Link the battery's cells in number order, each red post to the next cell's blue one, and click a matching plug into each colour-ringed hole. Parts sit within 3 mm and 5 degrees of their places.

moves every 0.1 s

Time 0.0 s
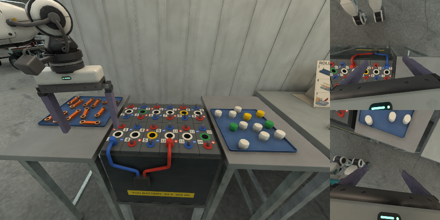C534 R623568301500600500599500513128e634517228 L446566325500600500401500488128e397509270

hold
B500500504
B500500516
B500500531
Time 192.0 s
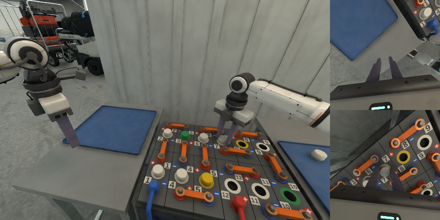C534 R565610355500600501556501417037e606550292 L426581326500600500573500432029e384533268

R501516500
hold
hold
hold
R501505500e500496501
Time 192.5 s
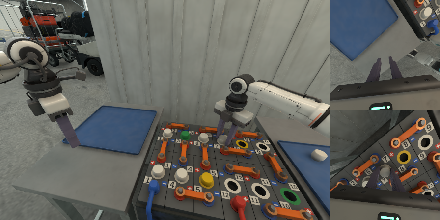C534 R565611355500600501556501417036e606550292 L426581326500600500573500432029e384533268

R501500500e500495501
R501499500
hold
hold
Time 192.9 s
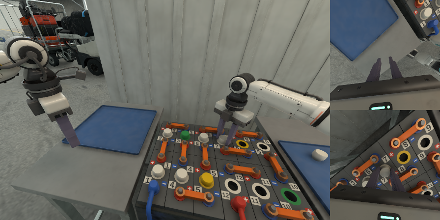C534 R565610355500600500556500417036e606549292 L426581326500600500573500432029e384533267

hold
R500500500500500500514
hold
hold
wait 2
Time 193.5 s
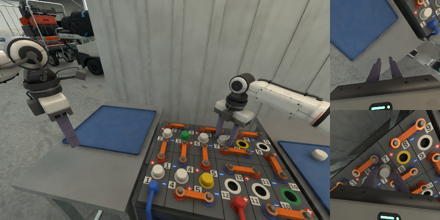C534 R565610355500600500556500417050e606549291 L426581326500600500573500431029e384533267

hold
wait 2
R500489500
R500481500
R499484500
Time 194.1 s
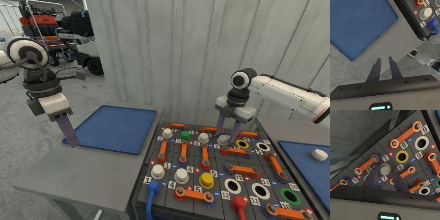C534 R565605355500600500556500417050e606547292 L426581326500600500573500432029e384533267

hold
hold
R500500501500500500464
hold
R500500500
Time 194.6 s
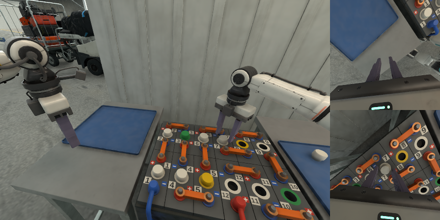C534 R565604355500600500556500417050e605547292 L426581326500600500573500432029e384533267

hold
hold
hold
R500501500
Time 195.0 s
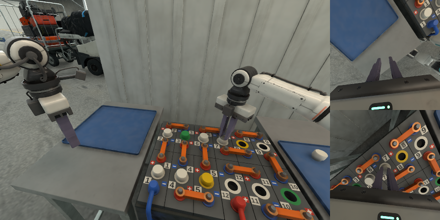C534 R565604355500600500556500417014e605547292 L426581326500600500573500432029e384533267

R500506500
R500510500
R500509500
hold
hold
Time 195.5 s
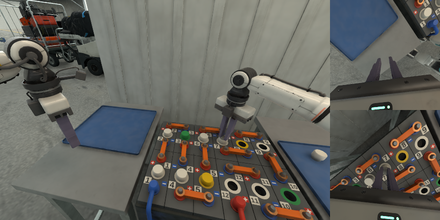C534 R565605355500600501556501417014e606547292 L426581326500600500573500431029e384533267

R500518500
R501526500
R501528500
hold
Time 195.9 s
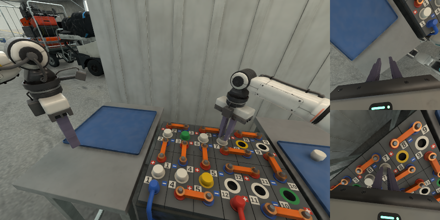C533 R565606356500600501556501417015e606548293 L426581326500600500573500432029e384533268

hold
hold
R501512500
R501499500
R500496499
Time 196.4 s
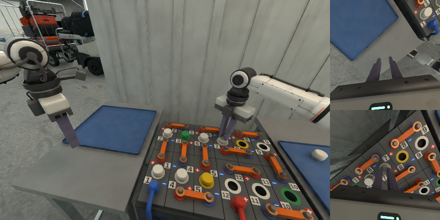C534 R565605355500600500556499417014e605547292 L426581326500600500573500432029e384533267

R500495499
hold
hold
R505494498500500500536
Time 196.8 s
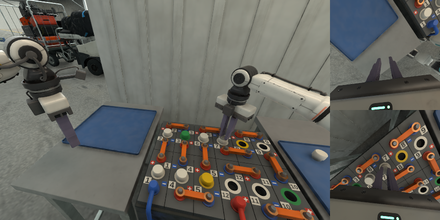C534 R565604354500600500556500417014e605547292 L426581326500600500573500431029e384533267

R512489494
R524489488
R535493483e526493479
R542497479
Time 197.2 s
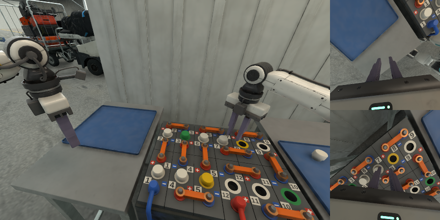C534 R575600350500600500556500417039e613545286 L426581326500600500573500432029e384533267

R545498478
R546500477
R546501477
R545500477
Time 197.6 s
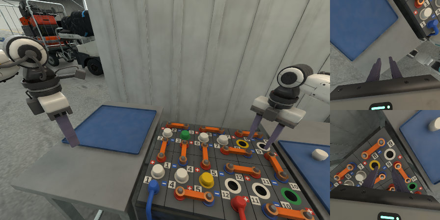C534 R594599340500600501556501417050e625544272 L426581326500600500573500431029e384533267

R545500477
R546501477
R546500477
R546500477
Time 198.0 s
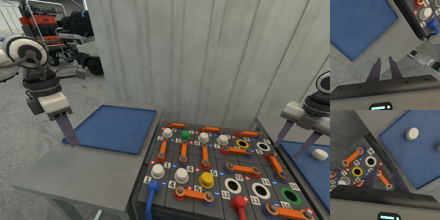C534 R614599329500600501556501417050e632543257 L426581326500600500573500432029e384533267

R546500477
R546500478
R545500478
R545501477
